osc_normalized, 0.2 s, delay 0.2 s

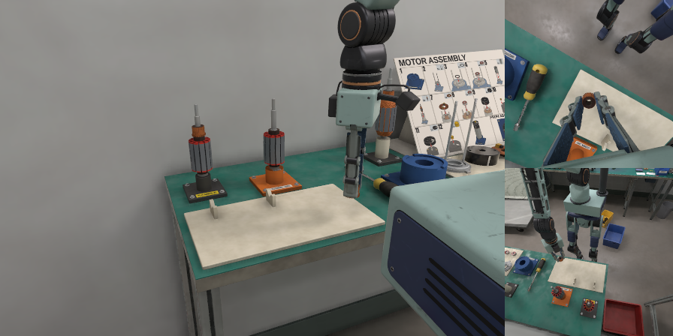R 442 -8 74, 1 -1 -100, -77 64 -1, 27. Base. Camera -102 312 362, 90 -21 -38, -24 -97 -4

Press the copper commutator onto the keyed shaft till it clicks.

[0.192, 0.089, 0.215, 0.000, 0.000, 0.000, 1.00, 0.000, 0.000, 0.000]
